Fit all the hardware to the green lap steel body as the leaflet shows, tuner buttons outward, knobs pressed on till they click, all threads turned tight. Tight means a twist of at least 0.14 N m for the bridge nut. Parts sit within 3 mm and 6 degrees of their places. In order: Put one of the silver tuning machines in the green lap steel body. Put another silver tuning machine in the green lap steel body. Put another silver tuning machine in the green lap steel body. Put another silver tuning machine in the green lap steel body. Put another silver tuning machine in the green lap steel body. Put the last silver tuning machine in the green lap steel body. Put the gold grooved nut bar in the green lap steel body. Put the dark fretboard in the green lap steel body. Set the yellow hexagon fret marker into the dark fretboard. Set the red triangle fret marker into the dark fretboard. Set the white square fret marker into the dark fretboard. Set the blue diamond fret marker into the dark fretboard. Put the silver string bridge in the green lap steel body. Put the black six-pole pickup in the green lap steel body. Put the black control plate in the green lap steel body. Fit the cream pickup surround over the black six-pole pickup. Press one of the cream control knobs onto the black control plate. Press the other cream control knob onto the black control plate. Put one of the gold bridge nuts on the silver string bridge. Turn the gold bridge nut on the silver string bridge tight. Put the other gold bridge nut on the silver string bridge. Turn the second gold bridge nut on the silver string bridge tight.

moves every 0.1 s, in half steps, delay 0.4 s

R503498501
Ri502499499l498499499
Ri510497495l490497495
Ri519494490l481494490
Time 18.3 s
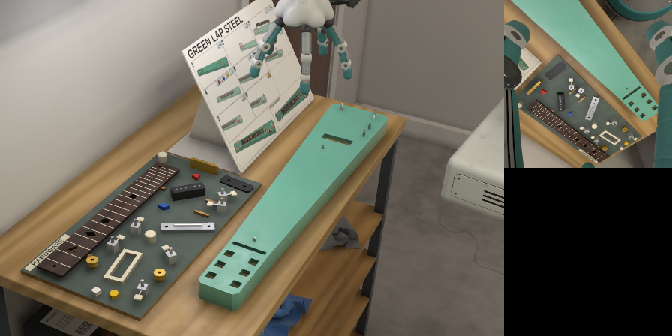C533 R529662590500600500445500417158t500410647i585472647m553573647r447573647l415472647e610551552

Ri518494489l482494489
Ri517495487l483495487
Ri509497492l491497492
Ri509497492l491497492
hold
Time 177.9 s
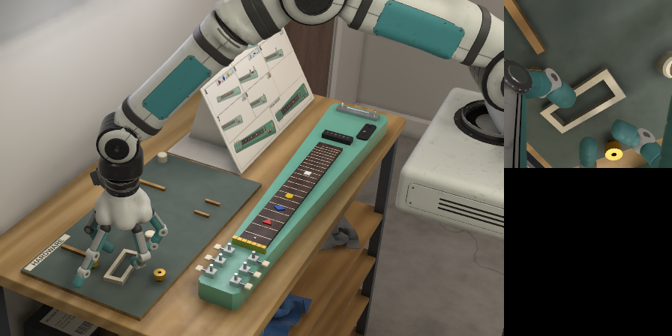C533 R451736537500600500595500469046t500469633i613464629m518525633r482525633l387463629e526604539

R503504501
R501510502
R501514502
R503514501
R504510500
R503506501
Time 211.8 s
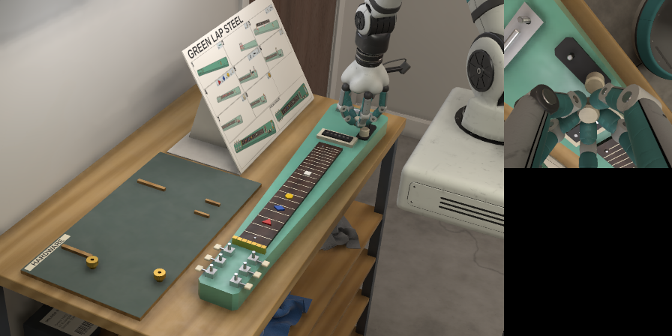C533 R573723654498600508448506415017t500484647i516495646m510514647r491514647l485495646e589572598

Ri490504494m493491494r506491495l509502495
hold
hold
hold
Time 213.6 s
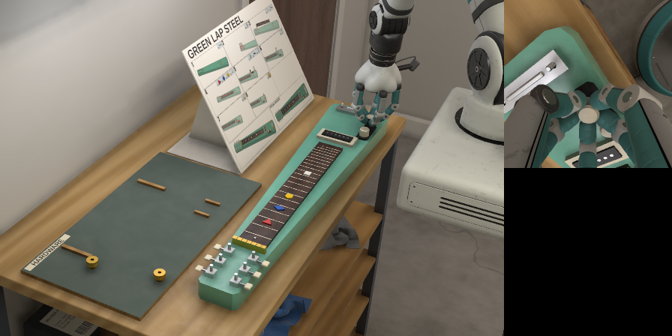C533 R579727660498600509455507411017t500484647i516495646m509514646r490513647l485495646e593577604

R501506497
R501508497
R501510497
R499508498i491504495m494492495r505492495
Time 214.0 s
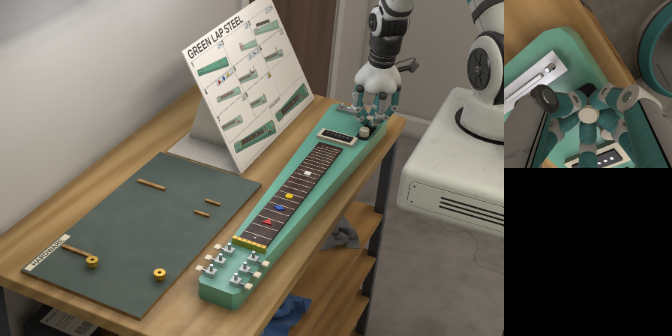C533 R579727660498600509455507411017t500484647i516494646m510513646r490513647l485495646e593577604

R501504497
hold
hold
hold
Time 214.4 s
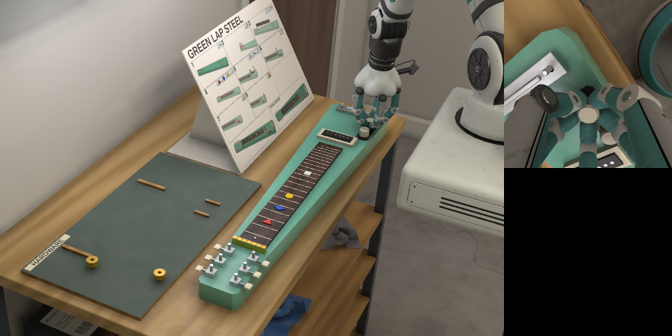C533 R579729660498600509455507411017t500484647i516494646m510513646r491513646l485495646e593578605

R499502498t500514492i483506490m490485490r510485490l517505490
Rt500521487i474509482m484478482r516477482l526508482
R501504497t500522485i472509479m483476479r517476479l527509479
R501506497t500522485r516477480l527509480
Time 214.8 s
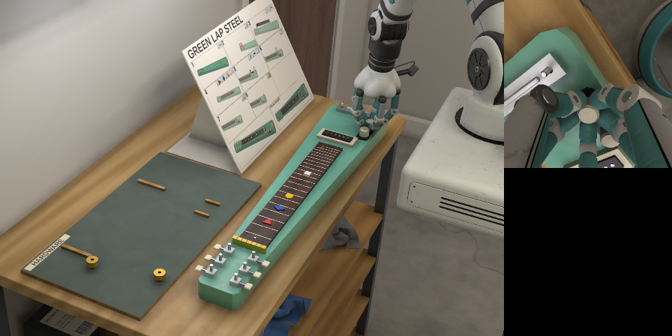C533 R579730661498600509455507411017t500484647i516494646m510513646r490513646l485495646e593579606

R501508497
R501510497t500522486m484476480r516476480l526509481
R501514497
R501518497
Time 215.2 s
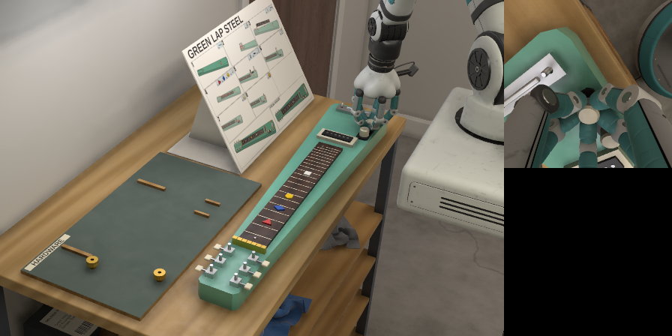C533 R579730661498600509455507411015t500485646i515495646m509513646r491513646l486495645e593579606

R501520497m484476480r517476479l526510480
R501524497
R500524496
hold
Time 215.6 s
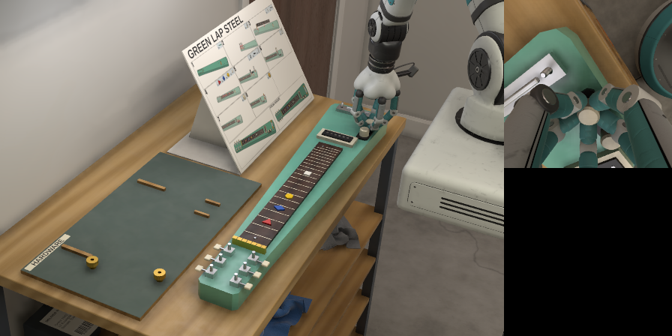C533 R579730661498600509455507411015t500485646i515495645m509513645r491512646l486495645e593579606

hold
R501516497
R501510497
R501504497
R500498496
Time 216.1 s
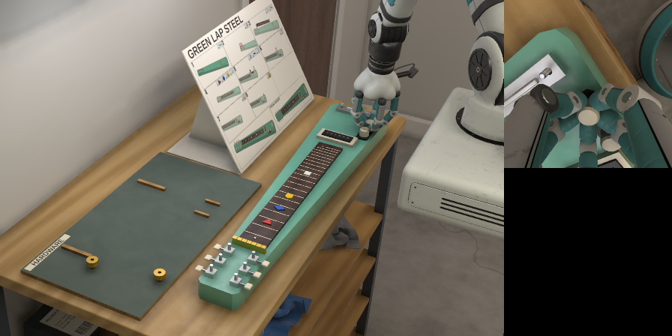C533 R579731661498599510455508411015t500485646i515495645m508513645r492512645l486495645e593580607

R500498496
R500496496
hold
hold
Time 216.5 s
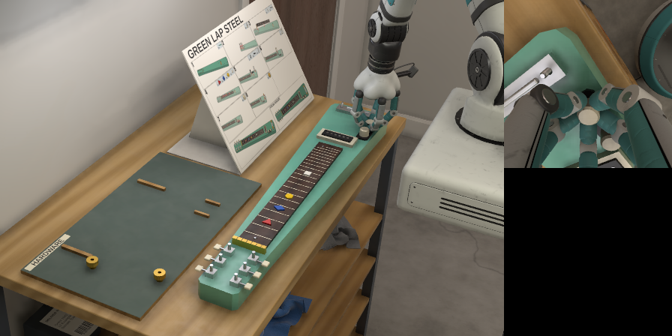C533 R579731661498600509455507411015t500485646i515495645m509513645r492512645l486495645e593580606

R501494497t500512493i485505491m491487491r509487491l514505491
Rt500501500i499500500m500499500r500499500l501500500
R501492497t500499500i500499500m500501500r500501500l499500500
Ri500500499
R501494497t500500499i500500499m500500499r500500499l500500499
R501494497t500500499i500500499m500500499r500500499l500500499
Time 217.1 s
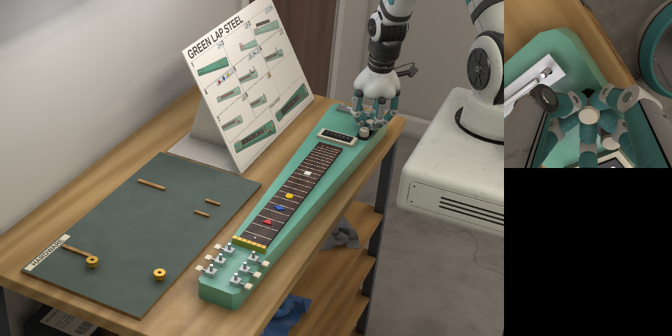C533 R579730661498600509455507411016t500484646i516495646m509513646r491513646l486494645e593579606

R501494497t500498499i502500499m501502499r499502499l498500499
hold
Rm501501500r499501500
Rt500499501i501499501m501500501r499501501l499500501
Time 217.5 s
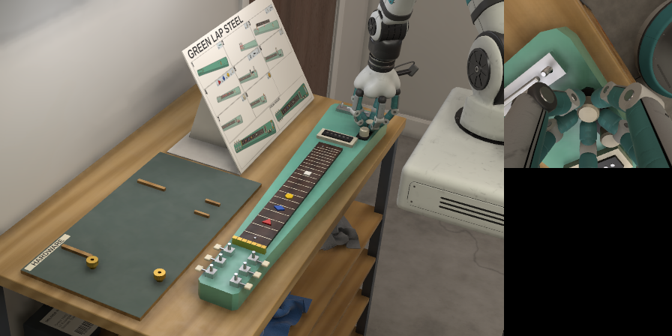C533 R579730660498600509455507411020t500482647i518494646m510515646r490514646l483494646e593579606

R499496498t500498500i501499501m502501501r498502501l498499501
R496478495500502500500t500498500i501499501l498500501
R488460486500506500500l498500501
R463460463501518502500i501500500r499501500
R436474440501530502500
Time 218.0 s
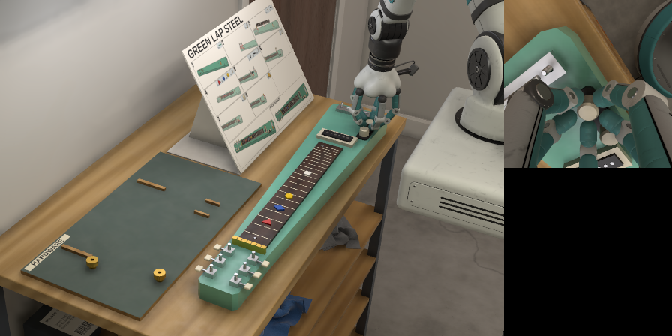C533 R579729660498600509455507411025t500479647i520494646m512517646r489516646l481493646e593578605

R414486423500538500500m500501500l499500500
R402494415501542502500
R399498412499546503500
R400500411499548503500
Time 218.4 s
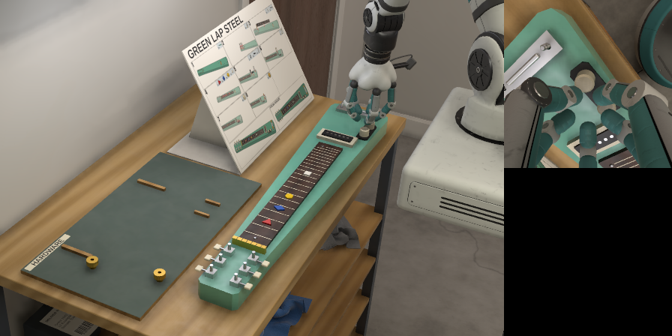C533 R574723655498600509447507416028t500478646i521493646m513517646r487518646l480493646e592574600

R400500411499548503500
R400498410500548504500
R400498411500548504500
R400500411499546503500
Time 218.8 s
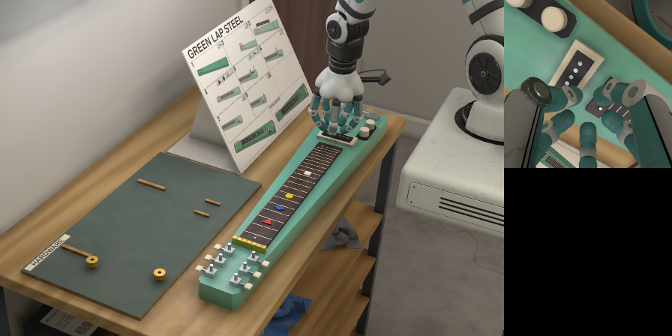C533 R553722638501600510423507436029t500478646i521493646m513518646r487518646l479493646e580570591

R400500411497546503500
R400498411498548505500
R399498414498548505500
R401500413497546503500
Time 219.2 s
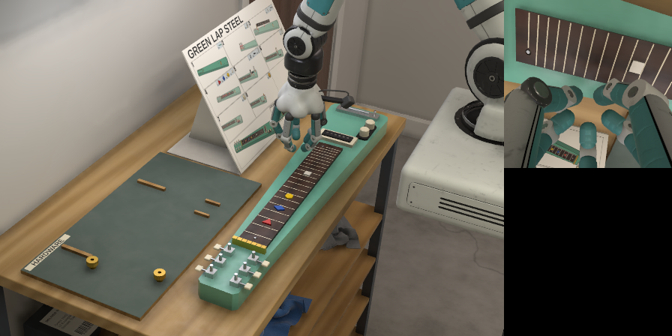C533 R531722619502599510406506466029t500478646i521493646m513518646r487518646l479493646e567569581

R401500413497546503500
R401498413498546505500
R399498414498548505500
R401498413497548503500
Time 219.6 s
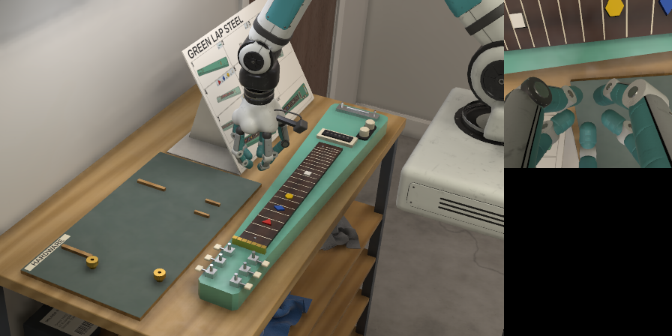C533 R509722600504600508400504500029t500478646i521493646m513518646r487518646l479493646e556572570

R402498415497546503500
R402498415498546505500
R402498415496546506500
R401498413496546506500
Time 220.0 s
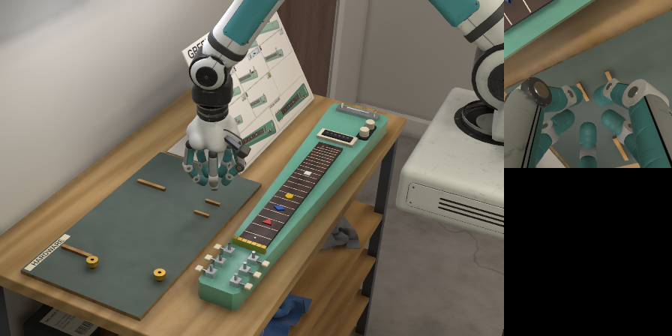C533 R487722581504600506406501534029t500478646i521493646m513518646r487518646l479493646e546577560

R402498415498546505500
R402500415497546503500
R402506415495544504500
R408516419496542506500
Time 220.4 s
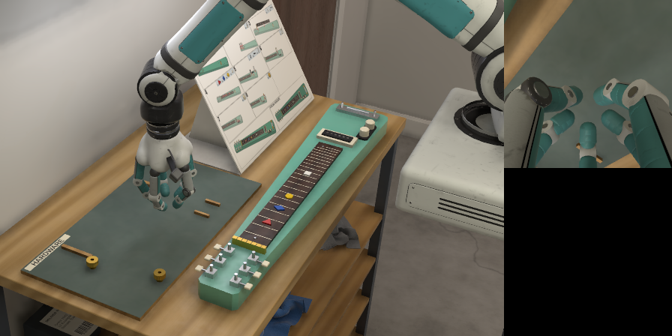C533 R468722564503600504420500560029t500478646i521493646m513518646r487518646l479493646e537586551

R432536440498534505500
R459550463499522503500
R480546484499510503500
R495530498
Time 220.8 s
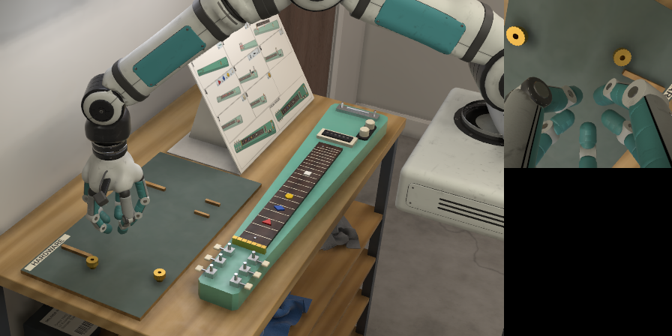C533 R444723543502600501448500585029t500478646i521493646m513518646r487518646l479493646e528600542

R503514503
hold
hold
hold
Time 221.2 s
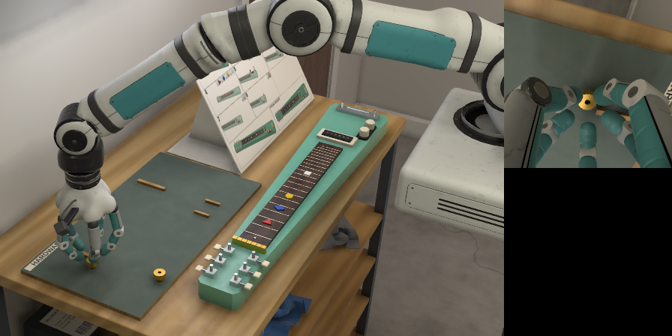C533 R435732535501600500461500592029t500478646i521493646m513518646r487518646l479493646e523616538

hold
hold
R503496503
hold
R503496503
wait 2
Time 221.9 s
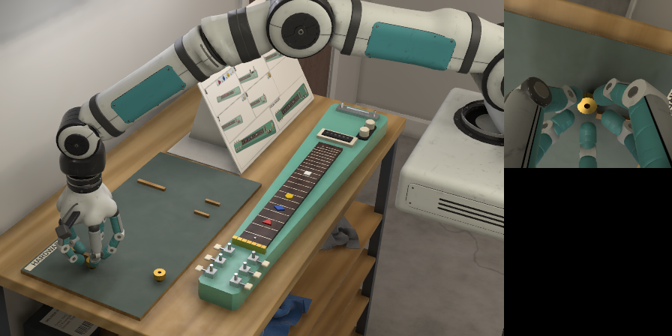C533 R435734536500600500460500592029t500478646i521493646m513518646r487518646l479493646e523617538

R503504501
R504510500
R505516502
R503516501
R503512501
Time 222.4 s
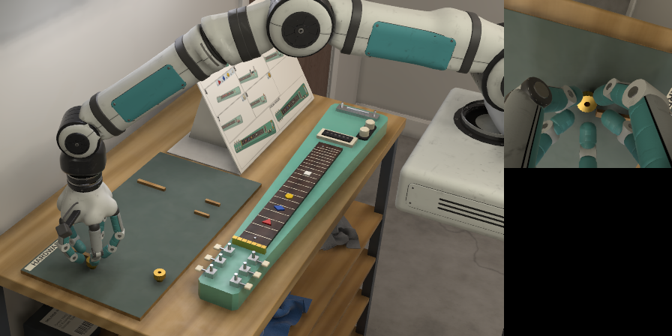C533 R435734536500600500460500592029t500478646i521493646m513518646r487518646l479493646e523617538

hold
R503500501
hold
hold
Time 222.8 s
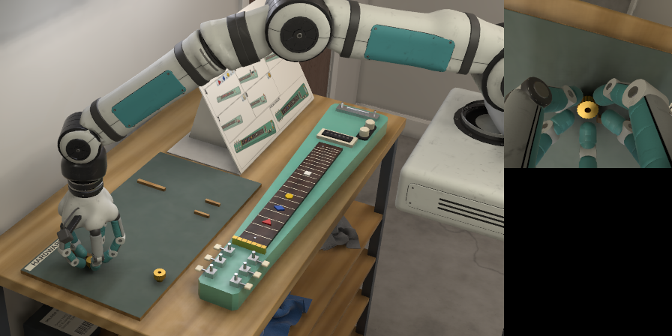C533 R435737536500600500460500592029t500478646i521493646m513518646r487518646l479493646e522620538

hold
Rt500503500i497501500m499498500r502498500l503501500
R504498500t500504500i496501500m498497500r503496500l504501500
Rt500504500i496501500l505501500
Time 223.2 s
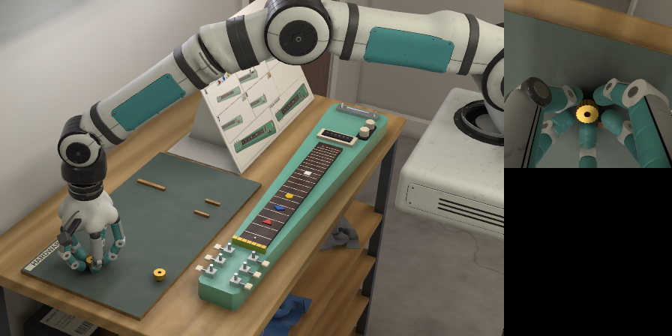C533 R435738536500600500460500592029t500478646i521493646m513518646r487518646l479493646e522621538

Rt500504500i496501500m498497500r503496500l505501500
R503498501t500504500i496501500m498497500r503496500l505502500
Rt500504500i499500500m498497500r503496500l501500500
Rt500501499i497501498m499499499r501498498l503501498
Rt500504498i492502496m496495497r504494496l508502496
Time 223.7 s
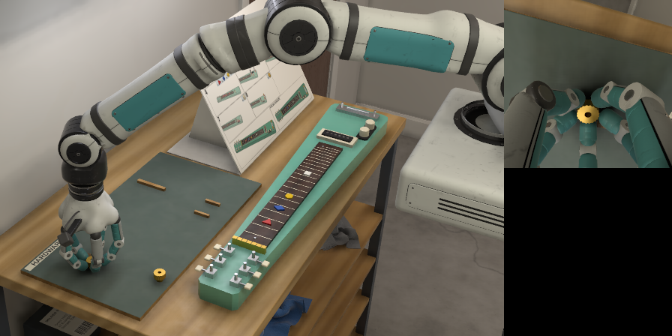C533 R436738536500600500460500592021t500482646i518494647m511516646r489515647l483494647e522620538

R503496501t500507495i488504493m494492494r506491493l512504493
R503490501i489503494
R505472502l511503494
R509452507500496500500r506492495
R523436525500486500500
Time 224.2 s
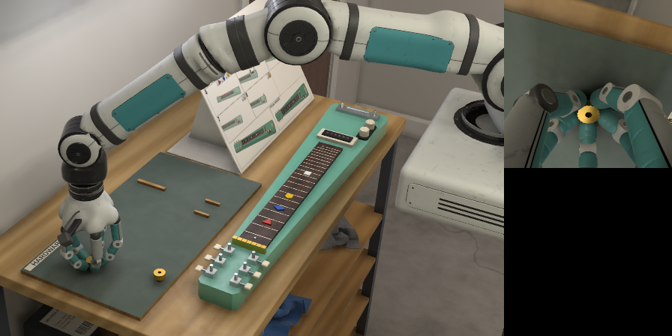C533 R436738536500600500460500592017t500484647i516495647m510514646r491513647l484495647e522620538

R543434545500476500500
R563448569500466500500
R577468587500458500500
R585486595500452500500
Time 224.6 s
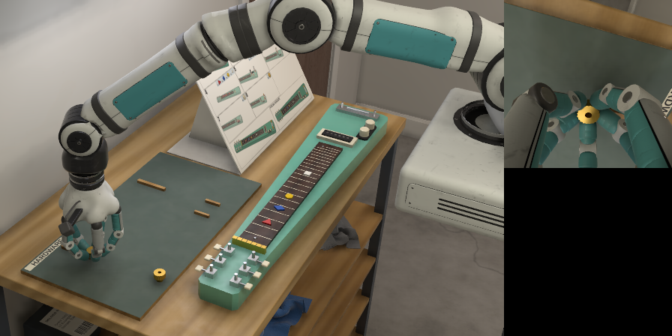C533 R437732537500600500458500591016t500484646i516495646m510513645r491513646l485495646e523616538

R586494597499450498500
R587498596499450498500
R587498596500450500500
R587498596502450499500
